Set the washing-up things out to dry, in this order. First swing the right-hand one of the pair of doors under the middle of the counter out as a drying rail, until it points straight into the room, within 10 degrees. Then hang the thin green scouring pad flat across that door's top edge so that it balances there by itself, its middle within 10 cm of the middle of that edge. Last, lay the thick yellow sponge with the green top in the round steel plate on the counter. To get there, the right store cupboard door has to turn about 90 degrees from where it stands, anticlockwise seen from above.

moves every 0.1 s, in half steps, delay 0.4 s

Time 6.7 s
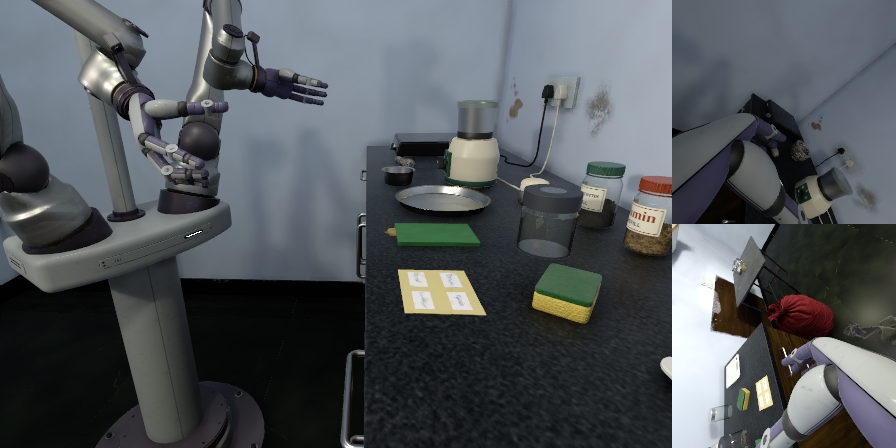C520 R456520401599513495487565425105t516488636i528615637m506616638r482616634 L495504514598520492494487401106t517512636i528385637m506384638r482384634

hold
R502504503497500502500t500506501i499494501m500494500r501494500 L503502500500500503500
R507510509491498507500t500511501i499489501m500488500r501488500 L506504501499502506500
R515518519483496511500t500511501i499488500m500488500r501488500 L507508502499504508500
R519526528477494516500t500512500i499490500m500488500r501489500 L508510501499504511500
R526540540475494520500t500511500i499490500m500488500r501489500 L511512501498504514500
R530552555476492521500t500511500i499489500m500488500r501489500 L513512500497506512500
R533560568480492523500t500511500i499490500m500488500r501489500 L513510500497508512500
R534566572484492522500t500510500i499490500m500488500r501488500 L512508499497508512500
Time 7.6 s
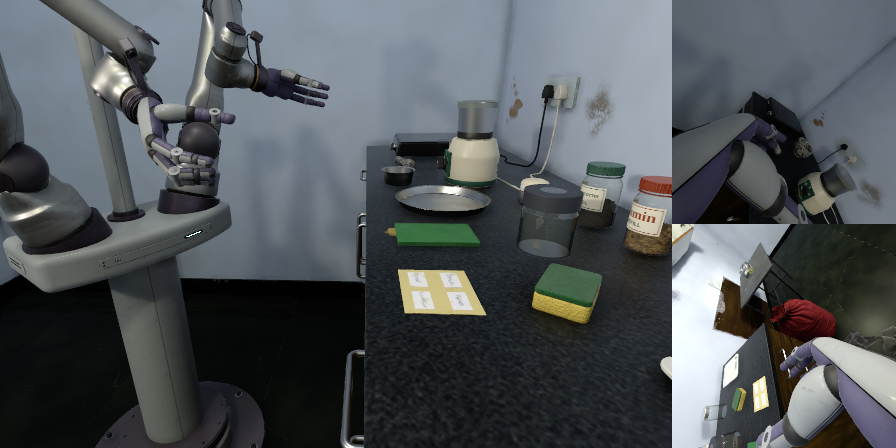C520 R459524404598521495485554417084t517501637i527601638m506602638r484602634 L497506514596526489493486401106t517512636i528385637m505384638r482384634

R536570576489494519500t500509500i499489500m500489500r501488500 L512506499499508511500
R535570577492494516500t500509500i500495500m500495500r500495500 L512504499499510511500
R534568575495494514500t500502500i499494500m500496500r500496500 L512502499496510511500
R535570574497494515500t500503500 L513500500497512510500
R535570574495496514500t500501499i500497499 L514496499499512508500
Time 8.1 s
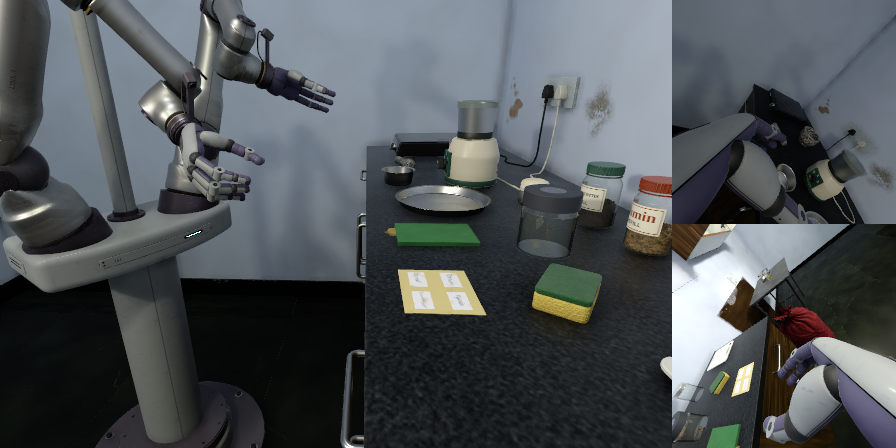C520 R468542423592540496481535408049t517518637i525585638m506583638r485584634 L500509514591537483488483402106t517512636i528385637m505384638r482384634

R536572576494496512500t500508499i500495499m500497499 L514492499498514507500
R538572574494494512500t500502500i500499500m500499500 L513490497497514505500
R538572574493492513500i500501500m500501500 L513486500498514504500
R537572573493492513500 L513484500500514503500
R535570574491492512500m500501500 L513480500498514501500
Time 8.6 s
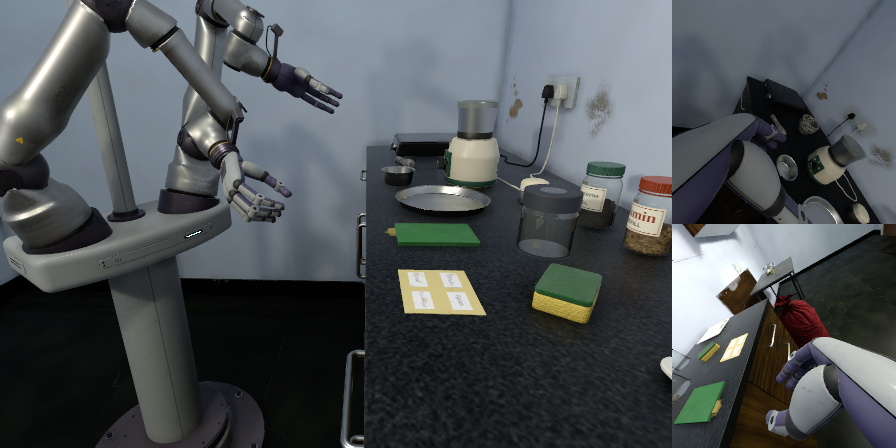C520 R476560441586550497481528406039t517523637i525579638m505579638r486580634 L503509513586544473481480404106t517512636i528385637m506384638r482384634

R535570574490490513500 L510480500499512498500
R535570574490490513500 L507484502499510498500
R535572574491488512500 L504490502499506498500
R534572575491488512500
R534572575491486515500
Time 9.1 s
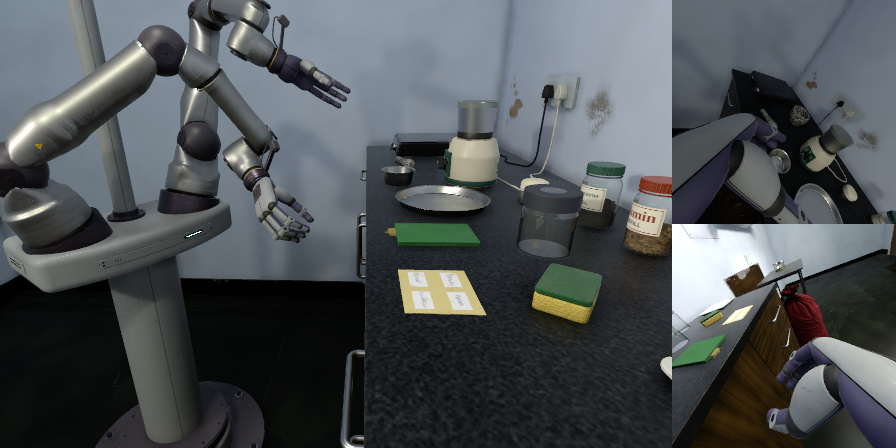C520 R486580462580560498484518403038t516525637i525579638m505579638r486580634 L506504512580545462469477408106t517512636i528385637m506384638r482384634

R532572574490486513500 L500500500
R539572569492486509500
R547572560494486505500
R555558544495486497500
R560544532497484490500
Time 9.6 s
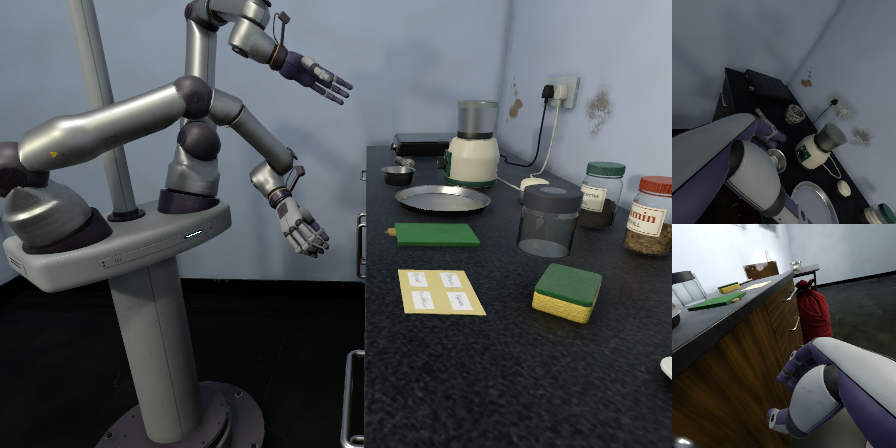C520 R495600482571570500493507401038t516525637i525579638m505579638r486580634 L507502512580544459466477409106t517512636i528385637m506384638r482384634

R558528518500486484500
R547520511500488484500
R536514507502488486500
R528510503501488489500
R522508503503490490500
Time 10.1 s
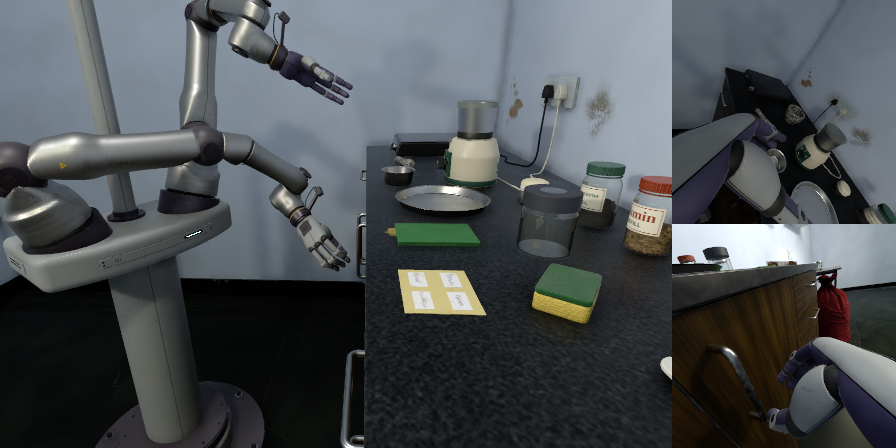C520 R509616496571570505505501400038t517525637i525579638m505579638r486580634 L507502512580544459466477409106t517512636i528385637m505384638r482384634

R517508502502490493500
R516506500502490493500
R514504502501492494500
R508504501500494497500
hold
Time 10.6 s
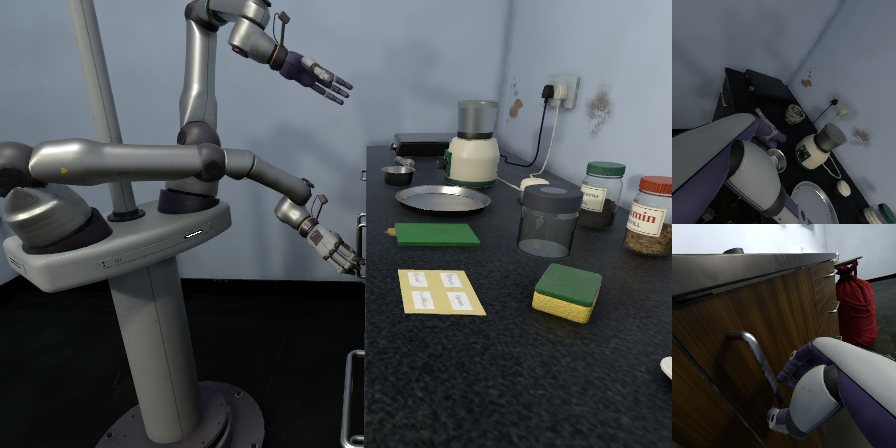C520 R518620498578562514516501401038t517525637i525579638m506579638r486580634 L507502512580544459466477409106t517512636i528385637m506384638r482384634

hold
Rt500501500r500499500
Rt500505500i500496500m500495500r501494500
hold
Rt500505500i500496500m500495500r501494500
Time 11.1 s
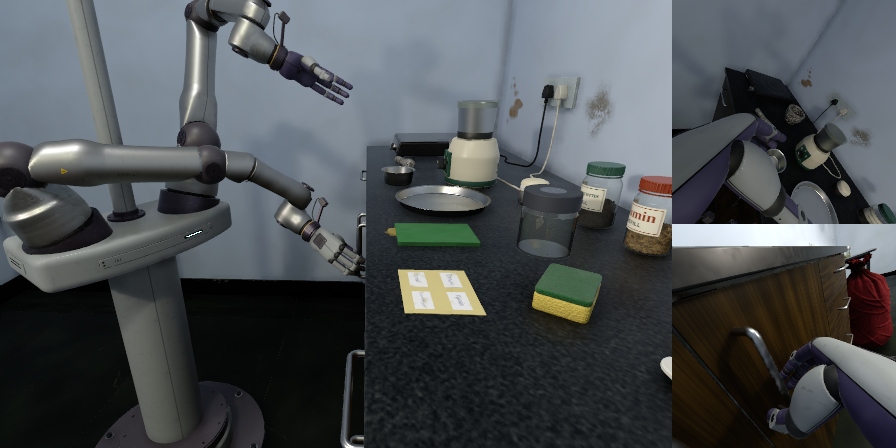C520 R520621498578559518521502402038t517525637i525579638m505579638r486579634 L507502512580544459466477409106t517512636i528385637m506384638r482384634

Rt500504500i500496500m500495500r501494500
Rt500504500i500496500m500495500r501494500
Rt500504500i500496500m500495500r501494500
Rt500504500i500496500m500495500r501494500
Rt500504500i500496500m500495500r501494500
Rt500505500i500496500m500495500r501494500
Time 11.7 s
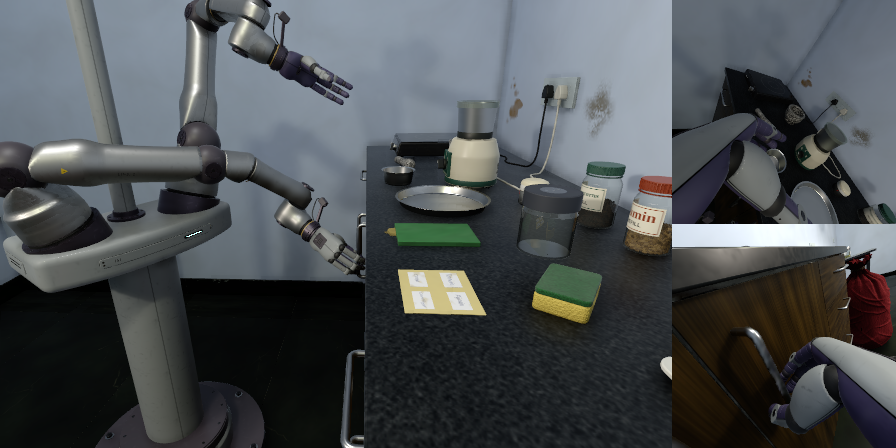C520 R520621498578559518521502402023t517532637i524572638m505571638r487569634 L507502512580544459466477409106t517512636i528385637m506384638r482384634

Rt500505500i500496500m500495500r501494500
Rt500505500i500496500m500495500r500495500
Rt500505500i500496500m500495500
Rt499505500i500496500m500500499r500499499
Rt499500499i500496500m500501499
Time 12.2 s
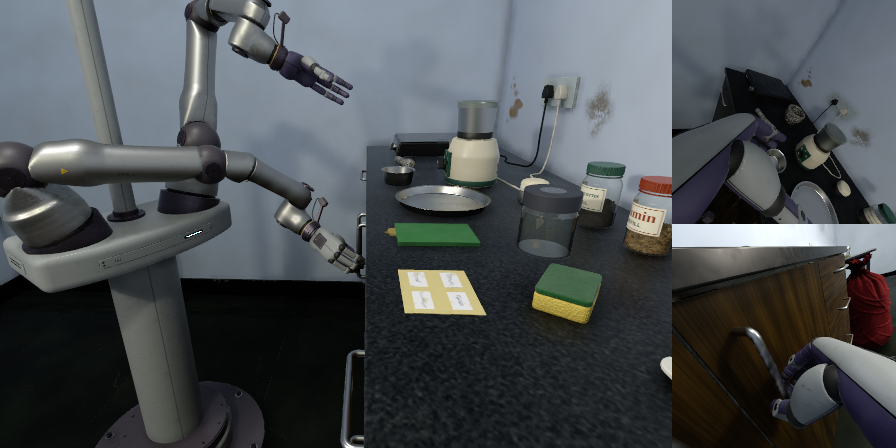C520 R520621498578559518521502402009t517539637i524566638m505563638r487560634 L507502512580544459466477409106t517512636i528385637m505384638r482384634

Rt500500499i500496500
Ri500496500
Rt500502500i500501500
Rt501513497i500496498m500497499r500498499
Rt502522491i499490495m500494497r500497499
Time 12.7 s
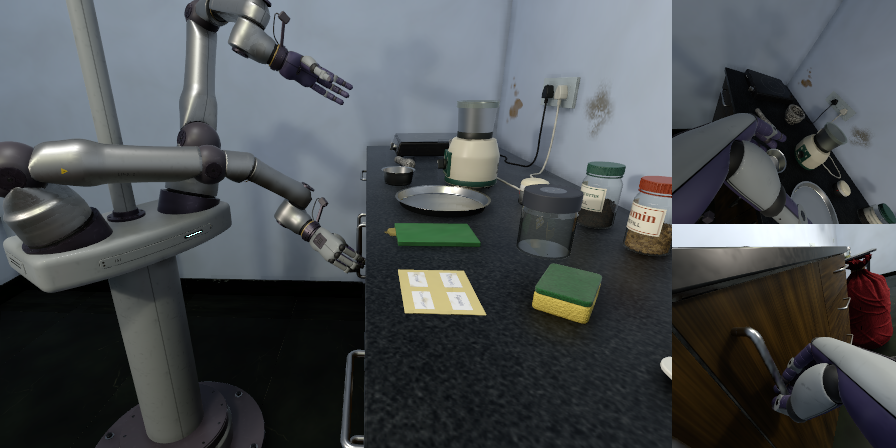C520 R520621498578559518521502402003t517541637i523560638m506562638r488559634 L507502512580544459466477409106t517512636i528385637m505384638r482384634

Rt503526488i499487494m500492496r500496498
Rt502524489r500495498
Rm500492496
R496500498500498497500
R490502497502492496500
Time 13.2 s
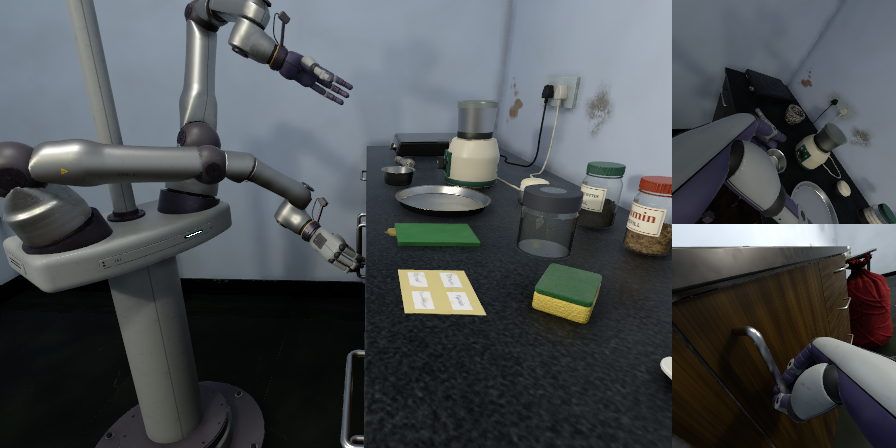C520 R520621499578560518521501402000t517544636i523556636m506562637r488559634 L507502513580544459466477409106t517512636i528385637m506384638r482384634

R480502498502486496500
R469502496502482499500
R461502495500480503500
R454502493499478506500
R450502491500476510500
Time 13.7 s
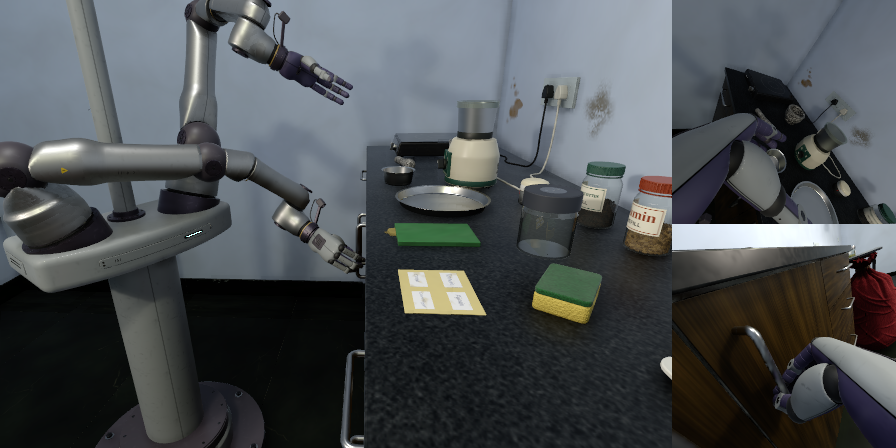C520 R519621499579558521525501403000t517545636i523555636m506561637r488558634 L507502512580544459465477409106t517512636i528385637m506384638r482384634

R451500490499474511500
R453502489497474512500i499489495
R456502486498474514500t502523490
R458502485497472515500m500492496
R460502485497472515500i499490495
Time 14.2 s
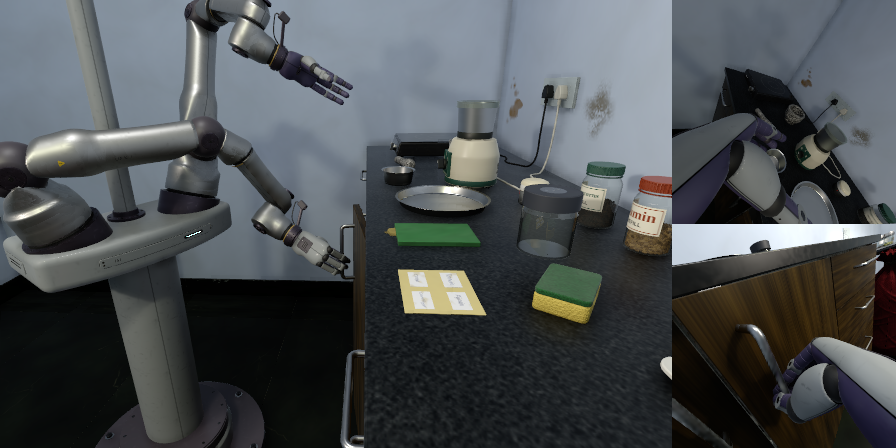C520 R507621497570562536545501411000t517545636i523555636m505561637r488558633 L507502512580544459465477409106t517512636i528385637m505384638r482384634

R459500484497472512500
R458500482497472512500t503522491
R457500478497472512500
R456500476497470510500t503521491
R452502471498470507500
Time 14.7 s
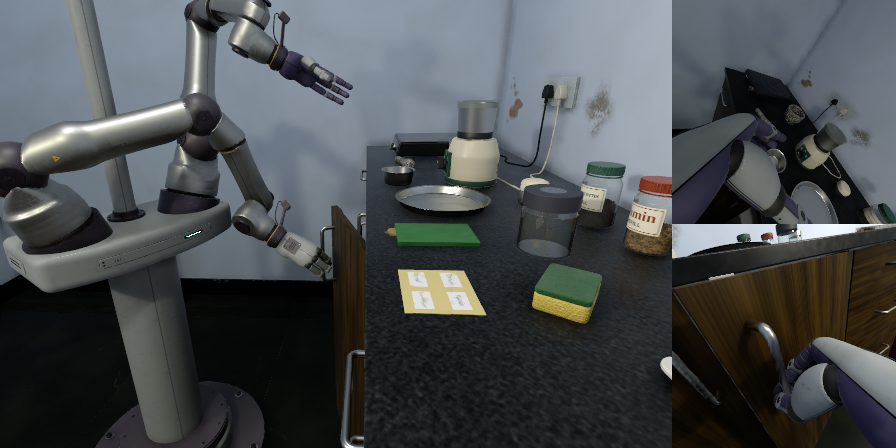C520 R494621494550572549566505425000t516546635i523555636m506561637r488558634 L507502512580544459465477409106t517512636i528385637m505384638r482384634

R448502467499470506500
R442502459503470500500
R435502449508470497500
R434502442513474495500
R434502435515478490500
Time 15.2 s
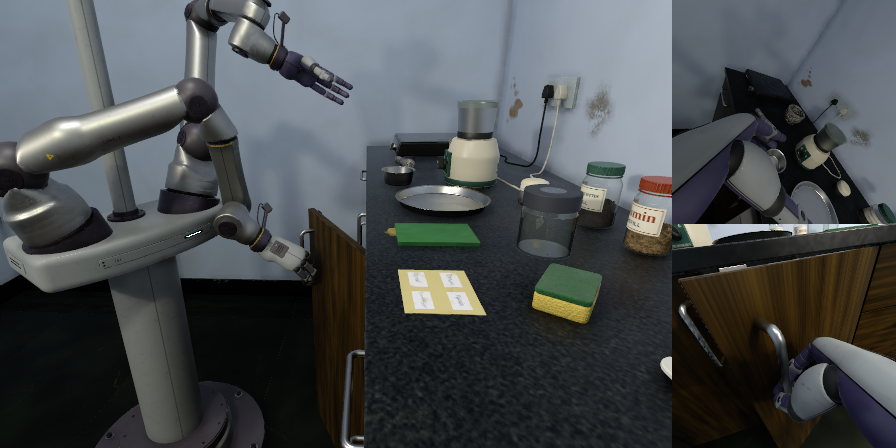C520 R480621487528577557584509446000t516546636i523555636m506561637r488558633 L507502512580544459465477409106t517512636i528385637m506384638r482384634

R434502429517484489500
R439504426517490489500
R443504420517494489500
R446502418515500490500m500493497r500497499
R452504416514504492500
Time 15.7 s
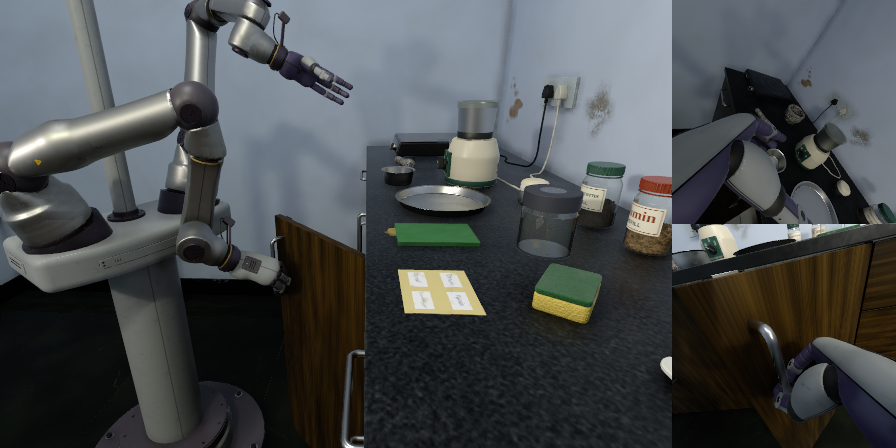C520 R462621473517571568595507469000t517546636i523556636m506561637r488558633 L507502512579544459465477409106t517512636i528385637m506384638r482384634

R458504414512506493500
R464504409511508494500r500497499
R467504406509510495500
R474504406506512498500t502522490
R480504404504514499500
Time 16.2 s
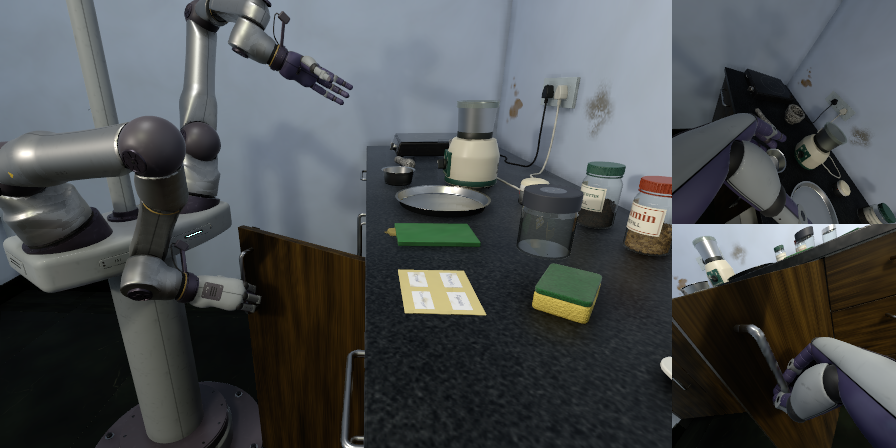C520 R448621451522560577596501471000t517546636i523556636m505560637r488558633 L507502512579544459465477409106t517512636i528385637m506384638r482384634

R487504406504512499500i499489495
R493504407504510499500r500495498
R497504421504508499500
R502504440t503521491
R501502466
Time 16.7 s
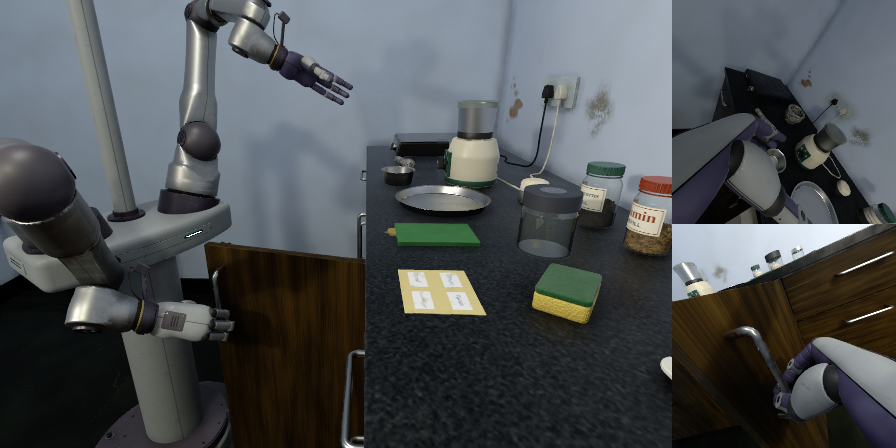C520 R440621424533554577592499461000t517546636i523555636m505559637r487561633 L507502512579544459465477409106t517512636i528385637m505384638r482384634

R500502484i499488495
Rt503523490i499489496m500495498
hold
Rt503522490i499489495r500494498
Rt501511496i500494497m500498498r500497499 L502502499504502499500
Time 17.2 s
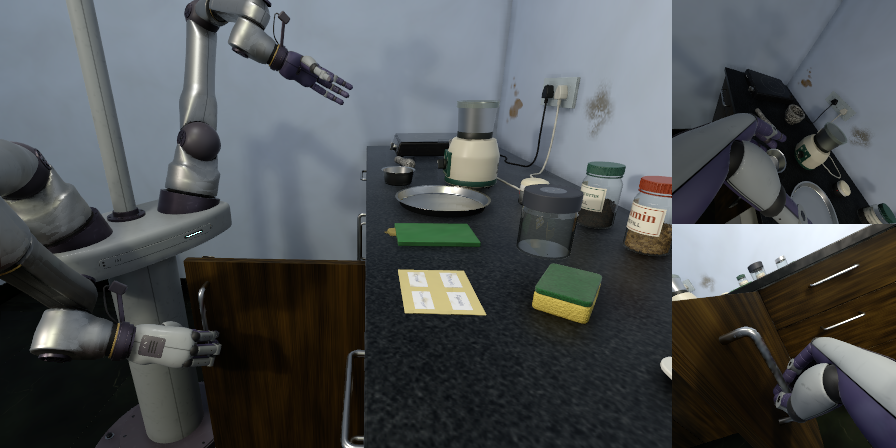C520 R440621411536553577591499458000t516546635i523556636m505559637r487562634 L507502512580544459465477409106t517512636i528385637m505384638r482384634

Rt500499500i500500499m500500499r500500499 L503504495510506497500
Rt500499500i500501500m500501500r500501500 L507506489518510496500
Rt500498500i500501500m500501500r500501500 L510508484523514494500
Rt500498500i500502500m500502500r500502500 L512510480528518493500
Rt500497500i500503500m500503500r500503500 L513512477528520493500
Rt500491501i501510501m500510500r499509500 L513514472528520493500
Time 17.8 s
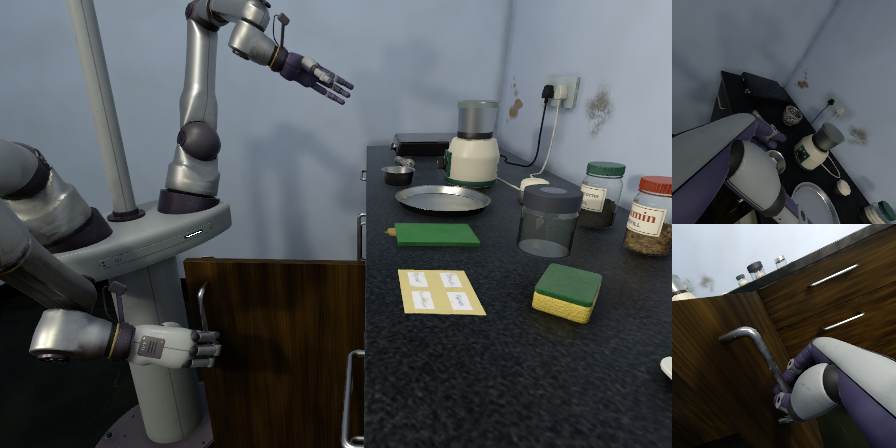C520 R440621411536553577591499458000t516545636i523557637m505560637r487563634 L508503512579546459462483409106t517512636i528385637m505384638r482384634

Rt501485501i501515501m500512500r499512500 L513516467528522493500
Rt501483501i502516501m500512500r499512500 L516516465529522492500
Ri501512500m500510500 L514516463531522494500
R497500490 L515518460529522495500
R491498476503500500500 L515520460528522496500
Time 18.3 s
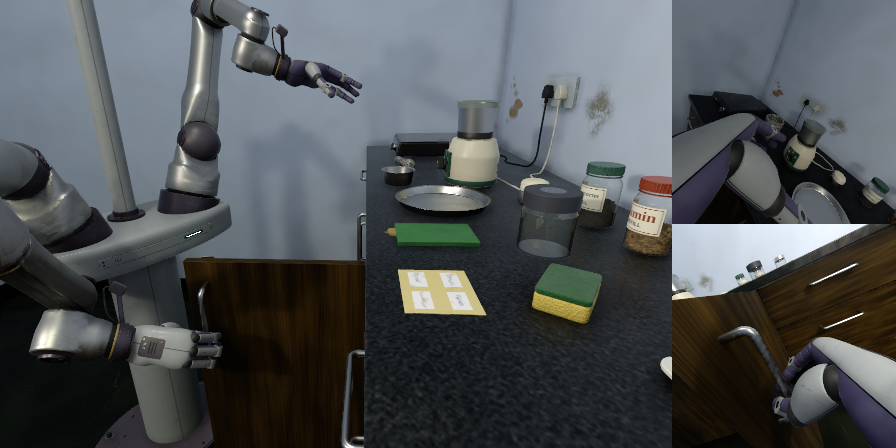C520 R440621411536553577591500458012t516538636i524565637m505568637r486570634 L511507505574552458446508416106t517512636i528385637m505384638r482384634

R486494466 L516520459529522495500
R480490462500502500500 L516518459528522493500
R478484456497502500500 L516520459528522493500
R476480450497502500500 L516520459528522493500
R476480450499504498500 L518520458529522495500
